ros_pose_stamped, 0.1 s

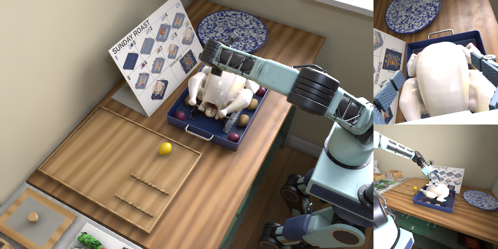R 516 -97 194, 11 -66 -74, -99 -13 -3, 134. Base. Camera 126 884 1148, 31 -55 -78, -87 -49 0
pose: {position: {x: 0.5156, y: -0.0971, z: 0.1942}, orientation: {x: 0.698, y: -0.618, z: 0.281, w: 0.227}}
gripper: {position: 0.1336}
base: {forward: 0.0000, left: 0.0000, turn_left: 0.000}

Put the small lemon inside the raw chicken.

pose: {position: {x: 0.5214, y: -0.0890, z: 0.2052}, orientation: {x: 0.749, y: -0.568, z: 0.281, w: 0.195}}
gripper: {position: 0.1277}
base: {forward: 0.0001, left: -0.0001, turn_left: 0.000}
